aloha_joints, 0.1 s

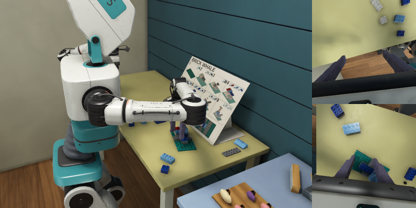R joints 91 24 -95 102 -91 84 -115, 424 -57 866, 1 1 -100, -24 97 1, 62. L joints 114 112 -88 134 -79 113 -155, 220 440 973, 0 0 -100, 0 -100 0, 128. Torso joints 325. Base. Camera -36 -1030 1569, 30 84 -45, 94 -33 1
[1.986, 1.950, -1.543, 2.340, -1.381, 1.972, -2.712, 1.00, 1.586, 0.412, -1.666, 1.779, -1.581, 1.471, -2.012, 0.49, 0.325, 0.000, 0.000, 0.000]

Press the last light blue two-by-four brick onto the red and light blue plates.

[1.986, 1.950, -1.543, 2.341, -1.382, 1.972, -2.712, 1.00, 1.579, 0.563, -1.693, 1.986, -1.612, 1.461, -2.138, 0.49, 0.324, 0.000, 0.000, 0.000]
